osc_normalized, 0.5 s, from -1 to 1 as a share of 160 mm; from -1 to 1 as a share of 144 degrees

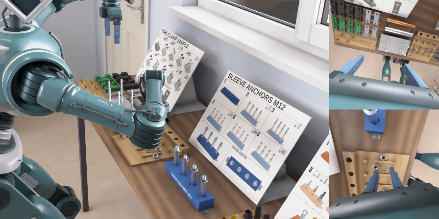R 416 -136 838, -1 -1 -100, -94 -33 1, 31. L 402 253 1089, 0 0 -100, 0 -100 0, 110. Base. Camera -84 -1330 1547, 38 82 -42, 92 -40 4

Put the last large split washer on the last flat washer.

[-0.017, 0.082, -0.131, 0.001, -0.001, -0.049, 0.44, 0.000, 0.000, 0.000, 0.000, 0.000, 0.000, -1.00, 0.000, 0.000, 0.000]
